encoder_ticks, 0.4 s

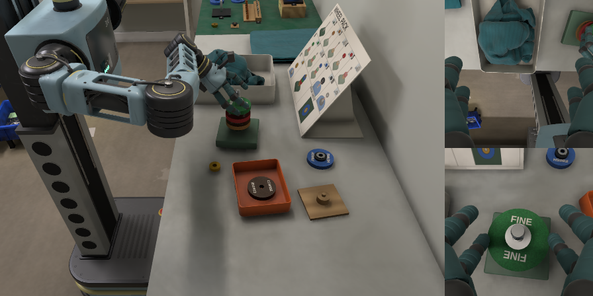R joints 88 23 -96 121 -140 92 9, 478 -16 141, 71 -1 -71, -1 -100 0, 82, tips 19 -49 131, 19 49 131, -19 41 133, -19 -42 133. L joints 147 33 -127 75 -47 103 -59, 479 233 397, 0 0 -100, 0 -100 0, 112, tips 19 66 131, 19 -66 131, -19 -66 131, -19 66 131. Torso joints 650. Base. Camera 456 -877 716, -3 75 -66, 100 1 -3
3048,2315,956,3424,458,3099,2155,82,19,-49,131,19,49,131,-19,41,133,-19,-42,133,3722,2424,605,2903,1516,3217,1382,112,19,66,131,19,-66,131,-19,-66,131,-19,66,131,650,0,0,2048

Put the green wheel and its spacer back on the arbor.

3047,2317,954,3426,455,3097,2156,82,19,-49,131,19,49,131,-19,30,133,-19,-30,133,3722,2425,605,2903,1516,3217,1382,112,19,66,131,19,-66,131,-19,-66,131,-19,66,131,650,0,0,2048
